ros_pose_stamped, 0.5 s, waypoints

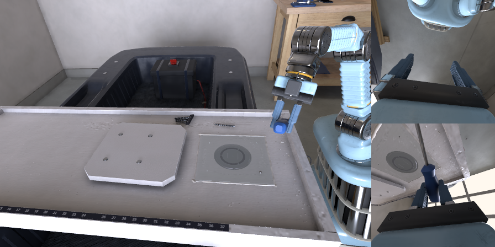R 404 -598 912, 50 -27 -82, 42 90 -4, 29. L 311 -32 961, 0 0 -100, 0 100 0, 94. Camera 925 -758 1298, -80 -14 -59, -13 99 -7
right_pose: {position: {x: 0.4038, y: -0.5976, z: 0.9117}, orientation: {x: 0.202, y: 0.933, z: -0.084, w: 0.284}}
right_gripper: {position: 0.0291}
left_pose: {position: {x: 0.3112, y: -0.0318, z: 0.9614}, orientation: {x: 0.000, y: -1.000, z: -0.001, w: 0.001}}
left_gripper: {position: 0.0940}

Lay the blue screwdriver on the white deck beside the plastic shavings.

right_pose: {position: {x: 0.4097, y: -0.5776, z: 0.8401}, orientation: {x: 0.033, y: 0.992, z: -0.011, w: 0.118}}
right_gripper: {position: 0.0004}
left_pose: {position: {x: 0.3111, y: -0.0317, z: 0.9615}, orientation: {x: 0.000, y: -1.000, z: 0.000, w: 0.000}}
